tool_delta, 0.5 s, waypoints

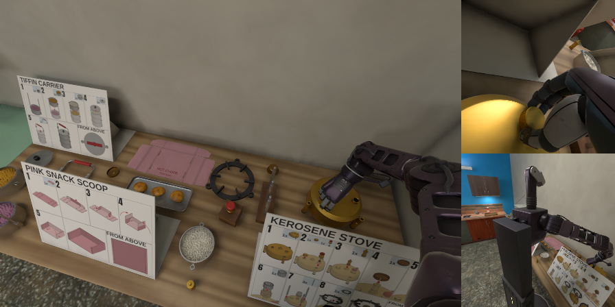R 323 656 307, -1 100 0, -81 -1 -59, 23, tips 12 21 105, 20 56 106, 5 57 105, -8 34 55, -18 33 50. Base. Camera 757, 0 78 62, 100 0 0

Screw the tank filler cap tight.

R500499500500499625483t501515496i499493498m500494498r500500497l500500498 B500500500
